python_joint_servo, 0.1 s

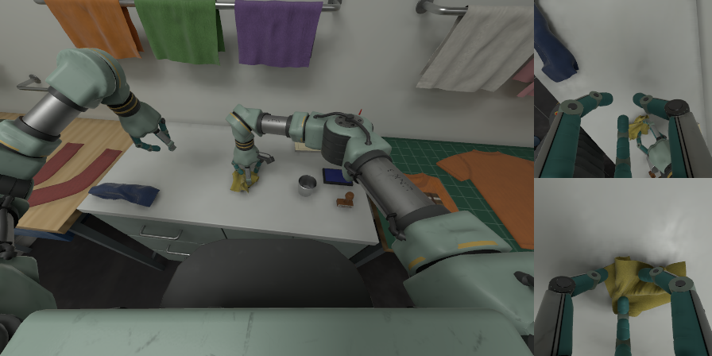R joints 83 -3 -97 63 -123 97 91, 541 71 436, 0 0 -100, -60 80 0, 49, tips 0 -33 147, 29 17 146, -27 16 146. L joints 73 53 -53 105 122 -128 -91, 532 323 598, 25 -4 -97, 97 -1 25, 34, tips 0 25 147, 22 -12 146, -22 -12 147. Torso joints 347. Base. Head 0 52. Camera 102 2 974, 62 0 -79, 0 -100 0
right.servo_j([1.449, -0.045, -1.696, 1.106, -2.140, 1.685, 1.583])
right.gripper.move(0.049)
right.move_thumb(0.000, -0.033, 0.147)
right.move_index(0.029, 0.017, 0.146)
right.move_middle(-0.027, 0.016, 0.146)
left.servo_j([1.266, 0.933, -0.922, 1.828, 2.125, -2.240, -1.595])
left.gripper.move(0.034)
left.move_thumb(0.000, 0.025, 0.147)
left.move_index(0.022, -0.012, 0.146)
left.move_middle(-0.022, -0.012, 0.147)
torso.move(0.347)
base.move(0.000, 0.000, 0.000)
head.move(-0.002, 0.902)

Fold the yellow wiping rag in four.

right.servo_j([1.447, -0.047, -1.697, 1.104, -2.141, 1.685, 1.584])
right.gripper.move(0.062)
right.move_thumb(0.000, -0.034, 0.146)
right.move_index(0.037, 0.021, 0.145)
right.move_middle(-0.036, 0.020, 0.146)
left.move_thumb(0.000, 0.025, 0.146)
left.move_middle(-0.023, -0.013, 0.147)
